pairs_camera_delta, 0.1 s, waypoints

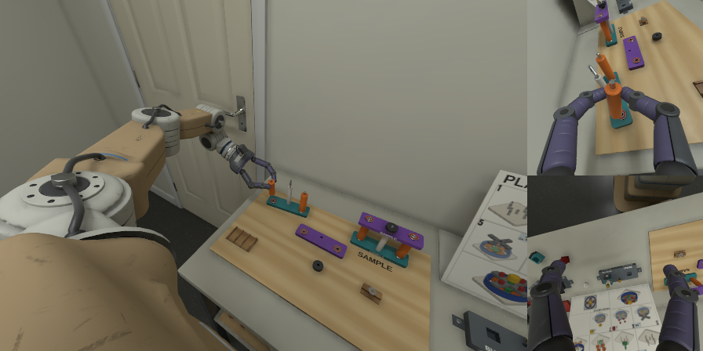R 389 219 111, 0 78 62, -67 -47 58, 126, tips 0 -74 146, 0 74 147. L 20 24 669, 78 62 -3, -57 70 -42, 14, tips 0 14 144, 0 -17 146. Base. Head 48 39. Camera 549, 0 -78 -63

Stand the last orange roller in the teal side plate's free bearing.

R: position x=+0 y=+0 z=+0 rotation rx=+0.1 ry=+0.0 rz=+0.0 | L: position x=+6 y=-4 z=+7 rotation rx=-12.4 ry=-7.5 rz=-3.0 grip=-13 thumb thumb_x=+0 thumb_y=-35 thumb_z=-23 index index_x=+0 index_y=+53 index_z=-43 | base forward=+0 left=+1 turn_left=+0.0
